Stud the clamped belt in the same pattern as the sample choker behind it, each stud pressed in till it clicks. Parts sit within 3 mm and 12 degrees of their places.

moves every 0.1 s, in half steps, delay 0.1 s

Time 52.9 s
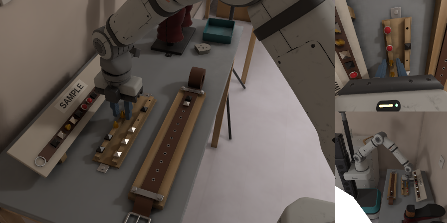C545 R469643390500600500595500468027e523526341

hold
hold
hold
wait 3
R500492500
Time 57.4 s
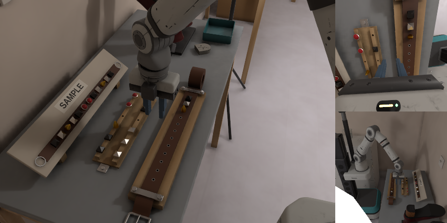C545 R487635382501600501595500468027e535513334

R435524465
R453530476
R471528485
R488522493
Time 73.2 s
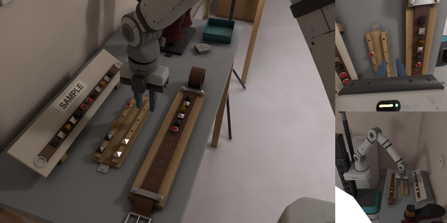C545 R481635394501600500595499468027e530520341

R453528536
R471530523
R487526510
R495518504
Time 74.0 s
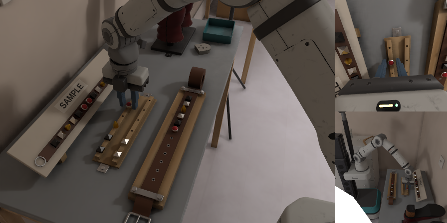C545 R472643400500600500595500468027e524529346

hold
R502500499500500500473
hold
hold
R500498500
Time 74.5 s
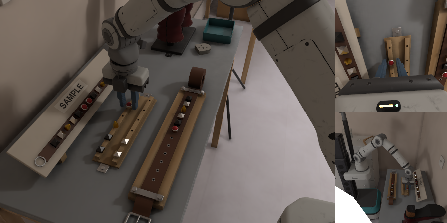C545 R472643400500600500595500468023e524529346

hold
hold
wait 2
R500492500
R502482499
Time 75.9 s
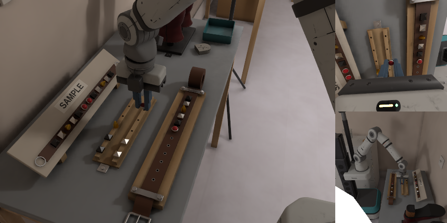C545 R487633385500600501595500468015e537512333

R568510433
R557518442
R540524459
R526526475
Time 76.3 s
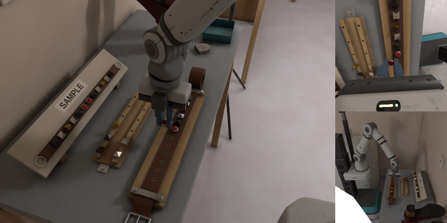C545 R499635373500600501595500468015e542507328

R512524488
R505520496
R500514500
R500512500
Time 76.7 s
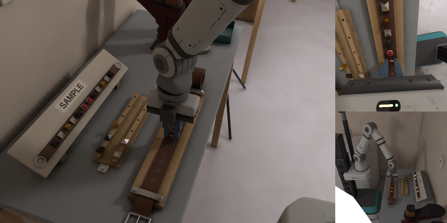C545 R502640370500600500595500468015e542507328

hold
hold
R500500500
hold
hold
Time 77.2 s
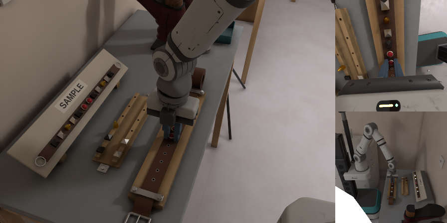C545 R502641370500600500595500468015e541508329

R500500500500500500512
hold
hold
hold
R500494500
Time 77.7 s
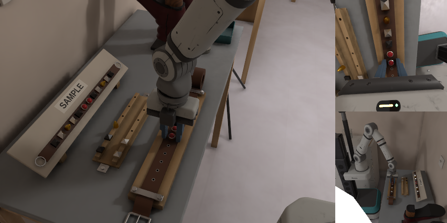C545 R502641370500600500595500468027e541508329

R500486500
R496476500
R487468500
R467470500
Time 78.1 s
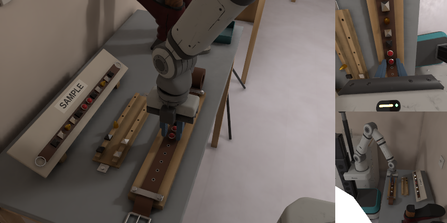C545 R502638370500600500595500468027e543507327

R445482500
R425496500
R411500500
R405500501
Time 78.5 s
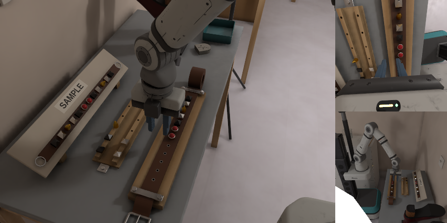C545 R490635370501600500595499468027e536509327

R402502502
R406508502
R416520500499500503500
R434528500
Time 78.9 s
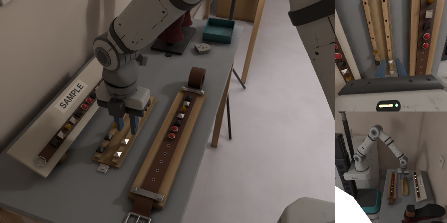C545 R470636370501600500595499468027e525517329

R456530501
R476526500
R491518500
R498510501
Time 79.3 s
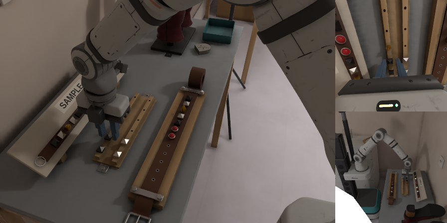C545 R462641370500600500595500468027e521521331

hold
hold
hold
R500500500500500500473
hold
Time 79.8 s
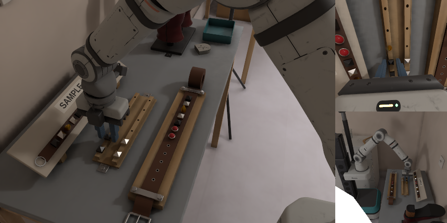C545 R462643370500600500595500468027e520522331

hold
hold
hold
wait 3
R500490500
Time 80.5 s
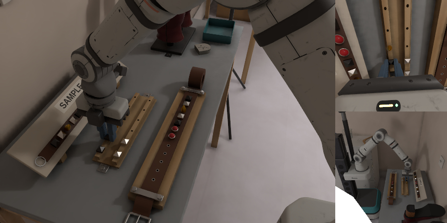C545 R462643370500600500595500468015e520522331

R502480499
R510468498
R522464496
R541462494
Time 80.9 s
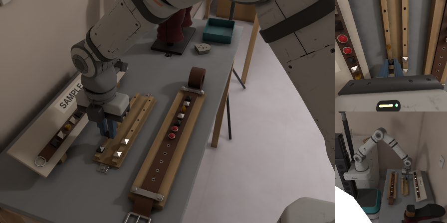C545 R464638370500600500595500468015e523519329

R561468489
R580480487
R590492484
R594498484
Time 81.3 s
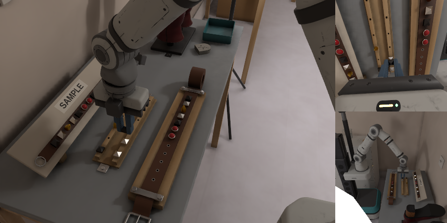C545 R476633368499600500595501468015e530512327

R592502485
R584510487
R572520488
R551526491
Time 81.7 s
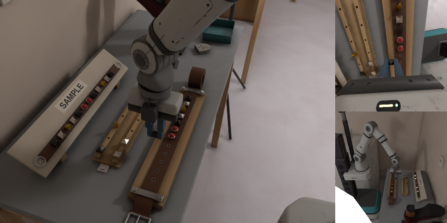C545 R494634365499600500595501468015e540506324

R533526495
R516522497
R505518497
R500516500
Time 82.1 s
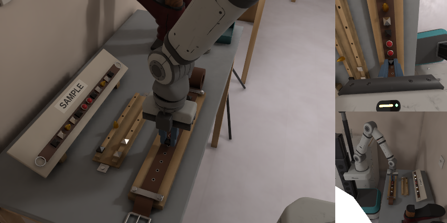C545 R500640364500600500595500468015e542506325

R498514501
hold
R500502500
hold
hold
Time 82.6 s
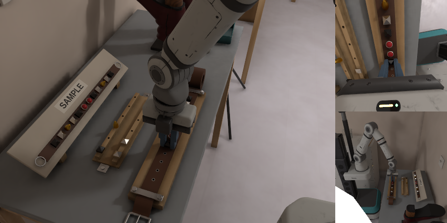C545 R500641364500600500595500468015e540507326

R500500500500500500512
hold
hold
hold
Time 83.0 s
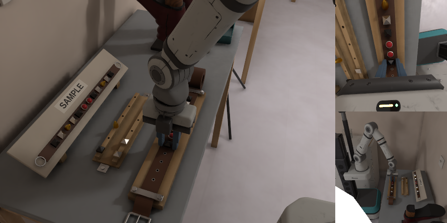C545 R500641364500600500595500468027e540507327

R500498500
R500490500
R498482501
R486470502
R466466503
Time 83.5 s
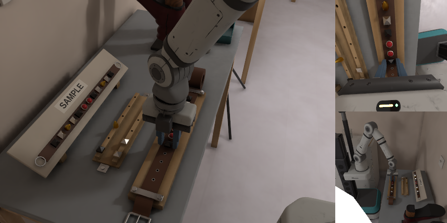C545 R500639364500600500595500468027e542506325

R432476506
R407494509
R397514511
R405524510
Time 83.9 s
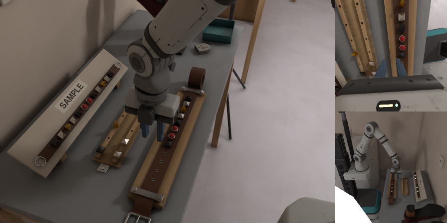C545 R485636365500600500595500468027e534510326

R433530507
R462530505
R487522502
R496514500
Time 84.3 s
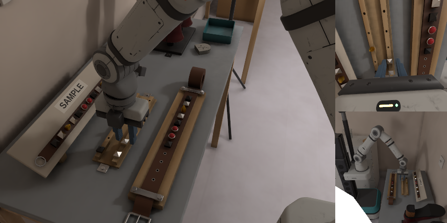C545 R473642367500600500595500468027e526516329

hold
hold
hold
R502500499500500500473
hold
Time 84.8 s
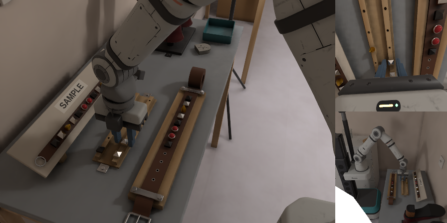C545 R473643367500600500595500468027e526517329

hold
hold
hold
hold
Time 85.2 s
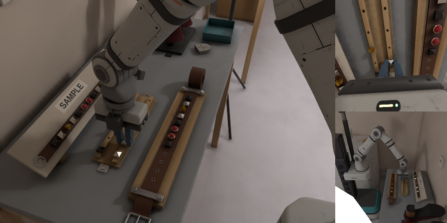C545 R473643367500600500595500468015e526517329

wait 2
R500490500
R502480499
R512468497
R529464491
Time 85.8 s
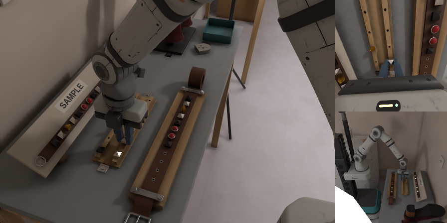C545 R473640367500600500595500468015e526516328

R555462481
R579468471
R593490467
R589512469
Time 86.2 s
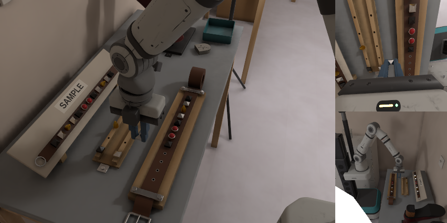C545 R488634361499600500595501468015e538507322

R568526475
R543526484
R521524492
R508520498
